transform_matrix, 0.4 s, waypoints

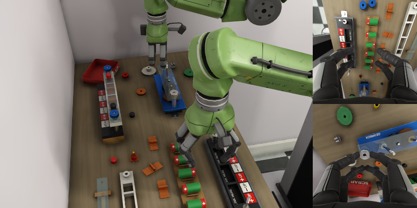R 444 -300 91, 0 0 -100, 24 97 0, 19, tips 19 -18 146, 18 18 146, -18 7 142, -18 -7 142. L 421 166 150, -1 0 -100, 100 1 -1, 56, tips 18 36 147, 18 -36 147, -18 -36 147, -18 36 147. Base. Camera 587 585 683, -11 -74 -66, -98 17 -3
right matrix: -0.970 0.244 -0.002 0.444 0.244 0.970 0.003 -0.300 0.002 0.003 -1.000 0.091; gripper: 0.019; thumb: 0.019 -0.018 0.146; index: 0.018 0.018 0.146; middle: -0.018 0.007 0.142; ring: -0.018 -0.007 0.142
left matrix: -0.006 1.000 -0.006 0.421 1.000 0.006 -0.002 0.166 -0.002 -0.006 -1.000 0.150; gripper: 0.056; thumb: 0.018 0.036 0.147; index: 0.018 -0.036 0.147; middle: -0.018 -0.036 0.147; ring: -0.018 0.036 0.147
base: 0.000 0.000 0.000

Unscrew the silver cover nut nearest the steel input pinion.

right matrix: -0.932 0.363 -0.002 0.442 0.363 0.932 0.003 -0.303 0.003 0.002 -1.000 0.092; gripper: 0.021; thumb: 0.019 -0.019 0.146; index: 0.018 0.019 0.147
left matrix: -0.006 1.000 -0.006 0.421 1.000 0.006 -0.002 0.165 -0.002 -0.006 -1.000 0.151; thumb: 0.018 0.037 0.147
base: -0.001 0.000 0.000
